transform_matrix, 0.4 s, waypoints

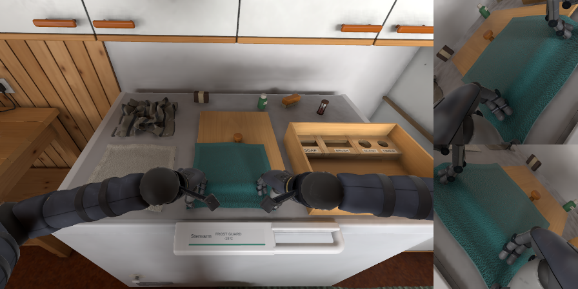R 432 -133 21, 0 0 -100, 94 33 0, 36, tips 15 21 124, 24 72 125, 6 72 125, -10 40 66, -21 39 60. L 435 76 20, -1 0 -100, -93 36 1, 36, tips 15 -21 124, 24 -72 125, 6 -72 125, -10 -40 66, -21 -39 60. Base. Head 0 45. Camera 132 24 542, 71 -1 -71, 0 -100 2
right matrix: -0.330 0.944 0.000 0.432 0.944 0.330 0.004 -0.133 0.003 0.001 -1.000 0.021; gripper: 0.036; thumb: 0.015 0.021 0.124; index: 0.024 0.072 0.125; middle: 0.006 0.072 0.125; ring: -0.010 0.040 0.066; little: -0.021 0.039 0.060
left matrix: -0.359 -0.933 -0.008 0.435 -0.933 0.359 0.002 0.076 0.001 0.008 -1.000 0.020; gripper: 0.036; thumb: 0.015 -0.021 0.124; index: 0.024 -0.072 0.125; middle: 0.006 -0.072 0.125; ring: -0.010 -0.040 0.066; little: -0.021 -0.039 0.060
base: 0.000 0.000 0.000
head: 0.000 0.784

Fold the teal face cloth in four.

right matrix: -0.330 0.944 0.000 0.431 0.944 0.330 0.004 -0.132 0.003 0.002 -1.000 0.012; index: 0.024 0.073 0.125; middle: 0.006 0.072 0.126; ring: -0.010 0.040 0.065; little: -0.021 0.039 0.059
left matrix: -0.358 -0.934 -0.006 0.435 -0.934 0.358 0.001 0.077 0.001 0.006 -1.000 0.011; middle: 0.007 -0.073 0.126
head: 0.001 0.783
